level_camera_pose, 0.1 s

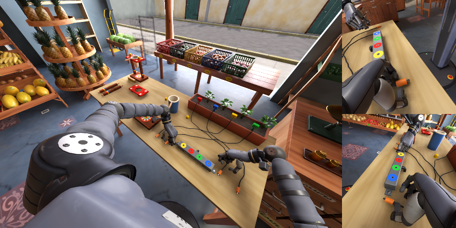R 285 628 212, -32 89 -31, -69 0 72, 16, tips 17 25 106, 17 69 108, 6 44 75, -10 40 66, -21 39 60. L -25 682 381, -26 91 -33, -78 0 62, 16, tips 18 -25 106, 17 -69 108, 6 -43 74, -9 -39 64, -21 -40 58. Base. Camera 1478, 0 72 69, 100 0 0
R571657303468589469431500572016t500500500i500500500m500500500r500500500l500500500 L494670345474591467422500562016t500500500i500500500m500500500r500500500l500500500 B500500500

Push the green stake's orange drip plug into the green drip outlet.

Rt499500500r500500499 L494671345t499500501r499499501l500501501
